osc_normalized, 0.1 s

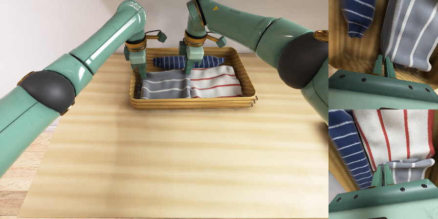R 677 -90 824, 5 5 -100, -100 -5 -5, 8. L 669 81 813, 5 -5 -100, -100 -6 -4, 8. Base. Head 0 54. Camera 196 0 1235, 58 0 -81, 0 -100 0

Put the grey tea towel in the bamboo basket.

[-0.002, -0.003, 0.000, 0.000, 0.000, -0.014, 0.60, 0.006, -0.001, 0.003, -0.002, 0.014, 0.004, 0.60, 0.000, 0.000, 0.000, 0.000, 0.000]
